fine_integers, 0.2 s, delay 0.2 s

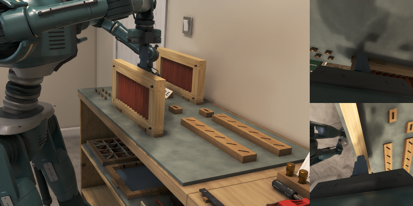R 336 196 243, 1 0 -100, 81 59 0, 0. L 228 440 42, -33 -25 -91, 61 -79 0, 0. Base. Camera 640 -1123 484, -18 94 -27, 98 20 4
33573,19613,24289,14133,27968,17,0,22838,44030,4203,27871,9451,-6098,0,0,0,0

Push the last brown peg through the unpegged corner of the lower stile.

33402,19967,24252,13978,28075,-8,38,23181,44259,4204,27875,9439,-6096,0,11,-1,-2
